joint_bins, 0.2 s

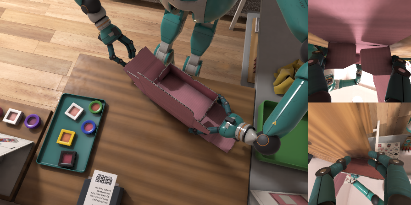R joints 96 76 -111 125 -125 8 90, 410 -106 44, 22 68 -70, -97 9 -22, 40, tips 0 -29 145, 12 28 146, -12 28 147. L joints 70 66 -73 60 -31 82 -23, 485 272 36, -24 -80 -55, 96 -27 -3, 126, tips 0 84 141, 12 -81 142, -12 -87 139. Torso joints 442. Base. Camera 822 241 817, -34 -19 -92, -46 89 -1

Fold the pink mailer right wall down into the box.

118 123 140 126 125 133 132 82 128 128 128 128 128 128 128 128 128 128 128 128 128 128 128 128 254 128 125 130 128 131 130 128 130 129 128 128 128 128
